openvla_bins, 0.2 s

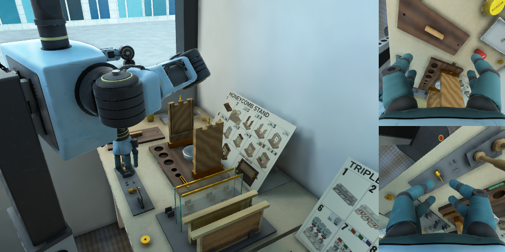R -223 156 977, 10 88 47, 9 -48 87, 26, tips 19 -21 131, 19 21 131, -19 21 131, -19 -21 131. L -258 -134 1287, 14 92 38, 62 -38 69, 107, tips 19 62 131, 19 -62 131, -19 -62 131, -19 62 131. Base. Camera 717, 0 -88 -48

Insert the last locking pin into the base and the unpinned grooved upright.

116 155 131 130 81 97 60 128 128 128 128 128 128 128 128 128 128 128 128 128 128 128 128 128 128 245 128 128 128 128 128 128 128 128 128 128 128 128 128 128 128
